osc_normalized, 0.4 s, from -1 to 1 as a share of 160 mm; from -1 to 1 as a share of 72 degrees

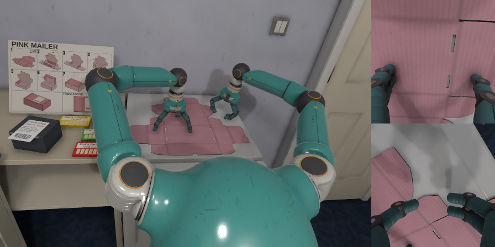R 646 -163 27, 11 16 -98, -57 -80 -20, 44, tips 0 -32 135, 12 29 130, -12 29 130. L 550 72 16, 1 -1 -100, 1 100 -1, 126, tips 0 76 145, 12 -74 146, -12 -74 146. Base. Camera -311 214 627, 81 -18 -55, -15 -98 11

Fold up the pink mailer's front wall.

[0.012, 0.003, -0.064, 0.000, 0.000, 0.000, 0.25, 0.000, -0.001, -0.031, 0.000, 0.017, 0.009, 0.000, 0.014, 0.006, 0.000, 0.000, 0.000, 0.000, 0.000, 0.000, -1.00, 0.000, -0.007, 0.001, 0.000, 0.000, 0.000, 0.000, 0.000, 0.000, 0.000, 0.000, 0.000]
